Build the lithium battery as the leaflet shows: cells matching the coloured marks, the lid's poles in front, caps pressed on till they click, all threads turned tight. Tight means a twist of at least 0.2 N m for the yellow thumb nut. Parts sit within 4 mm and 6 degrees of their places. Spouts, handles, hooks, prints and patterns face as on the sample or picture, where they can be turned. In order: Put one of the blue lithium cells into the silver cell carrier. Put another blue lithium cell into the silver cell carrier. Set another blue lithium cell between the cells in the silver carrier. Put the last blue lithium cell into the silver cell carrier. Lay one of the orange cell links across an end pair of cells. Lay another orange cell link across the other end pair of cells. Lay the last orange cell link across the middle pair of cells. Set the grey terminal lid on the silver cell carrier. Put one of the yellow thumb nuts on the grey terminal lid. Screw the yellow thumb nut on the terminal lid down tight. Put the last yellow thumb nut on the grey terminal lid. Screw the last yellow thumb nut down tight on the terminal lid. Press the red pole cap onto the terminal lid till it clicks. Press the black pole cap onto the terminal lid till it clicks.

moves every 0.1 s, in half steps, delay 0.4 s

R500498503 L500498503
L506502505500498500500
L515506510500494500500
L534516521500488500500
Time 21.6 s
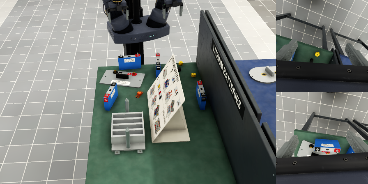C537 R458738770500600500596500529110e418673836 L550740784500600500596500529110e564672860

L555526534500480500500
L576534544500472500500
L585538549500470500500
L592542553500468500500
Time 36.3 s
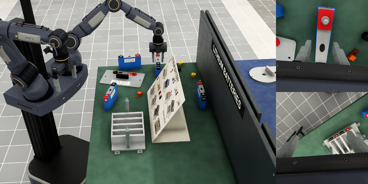C537 R408721563500600500547500589110e332656582 L522787714500600500600500498047e456686716

L498498499500500500460
L497498500500500500460
hold
L499496502500500500460
L500498500500500500470
L497498500
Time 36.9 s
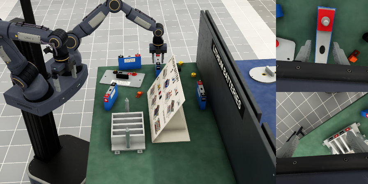C537 R408721563500600500547500589110e332656582 L522788714500600500600500498047e456686716

hold
hold
hold
hold
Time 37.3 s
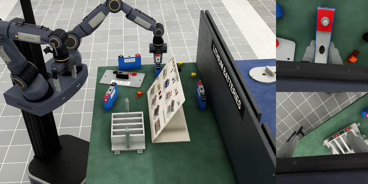C537 R408721563500600500547500589110e332656582 L522788714499600500600501498027e457686716

hold
L494496500
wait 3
L494484500
L496470499
L494442492500498497500
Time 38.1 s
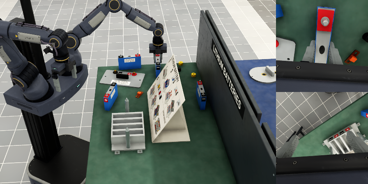C537 R408721563500600500547500589110e332656582 L522788714500600500600500498027e456686716

L489420480500492497500
L468416457501484498500
L453432436500474500500
L440452422500470500500
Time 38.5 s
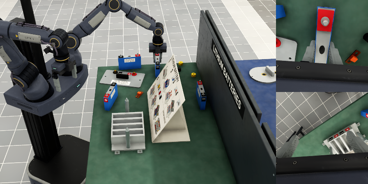C537 R408721564500600500547500589110e332656582 L521784714499600500600501498027e454684716

L435464416500466500500
L434466414500466500500
L434466414498466499500
L434464411500466500500
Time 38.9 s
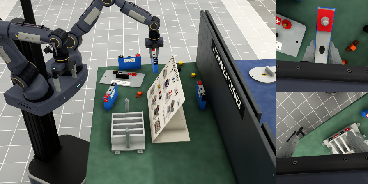C537 R408721563500600500547500588110e332656582 L512772702500600500599500516027e445673712

L435464413500466500500
L441466412500466500500
L443466409500464500500
L449466406500464500500
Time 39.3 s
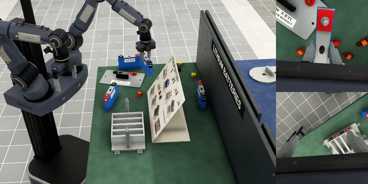C537 R408721564500600500547500589110e332656582 L498767683500600500591500541027e437665706

L453464402498464499500
L460466402497464500500
L462464399499464502500
L470466400500464500500
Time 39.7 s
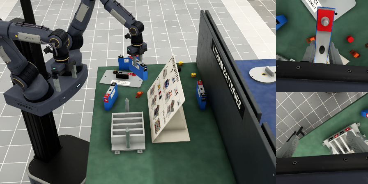C537 R408721563500600500547500589110e332656582 L487762664500600501577500563027e431661700

L475466397498464499500
L481466394498464499500
L486466396500466500500e497514424
L489466396500466500500
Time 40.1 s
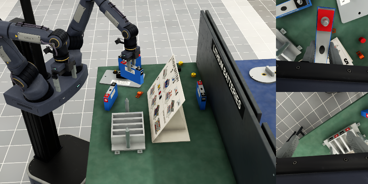C537 R408721563500600500547500589110e332656582 L479756643499600500558500582027e429661691

L490466394498464499500
L491468397498466499500
L492472396498466499500
L492490401498468499500
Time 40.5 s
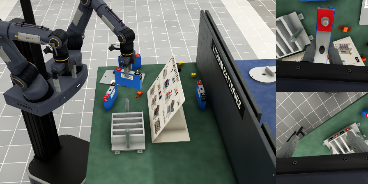C537 R408721563500600500547500589110e332656582 L476751619499600501534500594027e429664675

L493512407498470499500
L495542432500478497500
L497564458498486499500
R499498504 L500568484500492500500
